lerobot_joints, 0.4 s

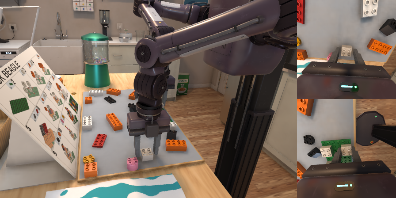R joints 100 22 -113 121 -69 -2 97, 337 -56 34, 0 0 -100, -100 0 0, 30. L joints 107 46 -125 102 -65 6 54, 474 242 32, 0 0 -100, -100 1 0, 44. Torso joints 782. Base. Camera 614 698 410, -26 -87 -41, -96 27 5
{"right_j1.pos": 99.9, "right_j2.pos": 22.1, "right_j3.pos": -113.3, "right_j4.pos": 121.5, "right_j5.pos": -68.8, "right_j6.pos": -2.4, "right_j7.pos": 96.9, "right_grip.pos": 28, "left_j1.pos": 106.5, "left_j2.pos": 45.7, "left_j3.pos": -125.2, "left_j4.pos": 102.2, "left_j5.pos": -64.8, "left_j6.pos": 6.4, "left_j7.pos": 54.0, "left_grip.pos": 40, "t1.pos": 782.4, "forward.pos": 0.0, "left.pos": 0.0, "turn_left.pos": 0.0}

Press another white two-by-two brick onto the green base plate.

{"right_j1.pos": 100.0, "right_j2.pos": 22.4, "right_j3.pos": -113.3, "right_j4.pos": 121.9, "right_j5.pos": -68.6, "right_j6.pos": -2.8, "right_j7.pos": 97.0, "right_grip.pos": 40, "left_j1.pos": 105.5, "left_j2.pos": 45.9, "left_j3.pos": -124.6, "left_j4.pos": 102.1, "left_j5.pos": -65.0, "left_j6.pos": 5.4, "left_j7.pos": 53.8, "left_grip.pos": 4, "t1.pos": 782.0, "forward.pos": 0.1, "left.pos": 0.0, "turn_left.pos": 0.0}
